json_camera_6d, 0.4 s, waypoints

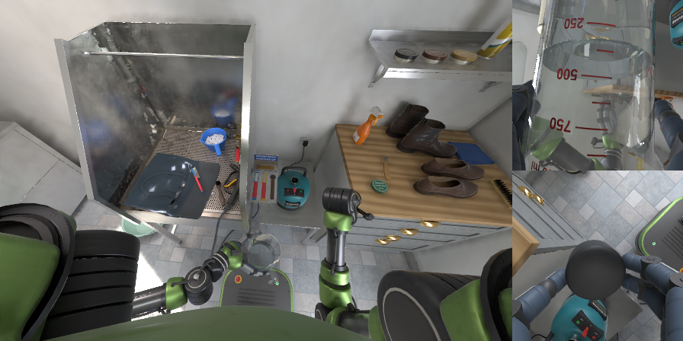R 351 189 678, 26 66 71, -72 62 -31, 52, tips 0 -37 145, 12 32 146, -12 30 146. L 19 303 633, 87 14 47, -18 -81 56, 118, tips 0 68 147, 12 -64 147, -12 -68 148. Base. Head 5 55. Camera 1651, -1 -57 -82
{"right": {"position": [0.351, 0.189, 0.678], "rotation": [0.639, 0.430, -0.638, -0.723, 0.619, -0.307], "gripper": 0.052, "thumb": [0.000, -0.037, 0.145], "index": [0.012, 0.032, 0.146], "middle": [-0.012, 0.030, 0.146]}, "left": {"position": [0.019, 0.303, 0.633], "rotation": [-0.459, 0.575, 0.677, -0.177, -0.806, 0.564], "gripper": 0.118, "thumb": [0.000, 0.068, 0.147], "index": [0.012, -0.064, 0.147], "middle": [-0.012, -0.068, 0.148]}, "base": [0.000, 0.000, 0.000], "head": [0.085, 0.960]}

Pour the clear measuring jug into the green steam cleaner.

{"right": {"position": [0.344, 0.187, 0.676], "rotation": [0.637, 0.427, -0.642, -0.723, 0.620, -0.305], "gripper": 0.037, "thumb": [0.000, -0.011, 0.139], "index": [0.012, 0.007, 0.140], "middle": [-0.012, 0.007, 0.139]}, "left": {"position": [0.012, 0.301, 0.632], "rotation": [-0.455, 0.578, 0.677, -0.177, -0.804, 0.568], "gripper": 0.103, "thumb": [0.000, 0.042, 0.151], "index": [0.012, -0.030, 0.149], "middle": [-0.012, -0.055, 0.151]}, "base": [0.020, -0.039, 0.020], "head": [0.084, 0.960]}
